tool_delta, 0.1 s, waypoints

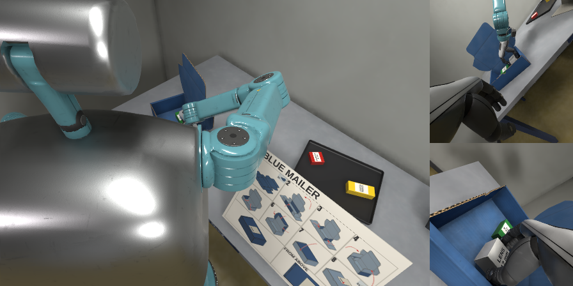R -94 805 710, 16 98 8, -45 0 90, 40, tips 15 18 124, 21 72 125, 4 73 125. L -436 699 557, 1 98 19, -74 13 -66, 36, tips 15 -21 124, 21 -73 126, 4 -72 125. Base. Camera 1622, 1 79 62, 100 -1 0

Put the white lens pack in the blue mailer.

R501499505500500500493t500502500i500499500m500500500 L500500500501500502501t500501500i500500500m500500500 B500501500
